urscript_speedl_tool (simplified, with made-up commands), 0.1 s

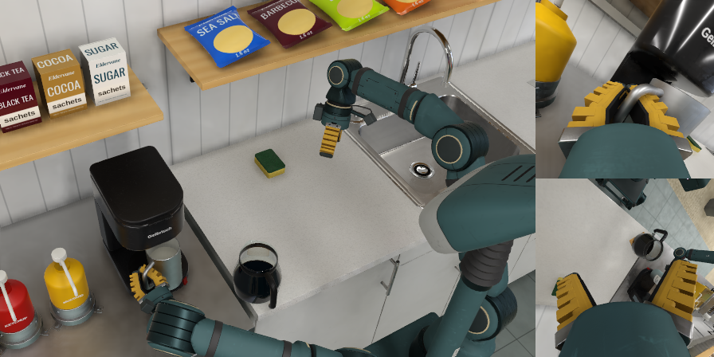R 218 1104 1223, -10 93 -35, -26 -36 -90, 87. L -246 1339 987, -60 -27 75, 78 -43 46, 0. Camera 1462, 4 71 71, 100 -5 0

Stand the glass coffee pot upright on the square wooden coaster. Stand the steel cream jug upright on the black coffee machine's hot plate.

right: speedl(in_tool([0.000, 0.000, 0.000, 0.00, 0.00, 0.00]), a=5)
right: rq_move(0)
left: speedl(in_tool([-0.039, -0.015, 0.144, 0.00, 0.00, 0.00]), a=5)
left: rq_move(255)
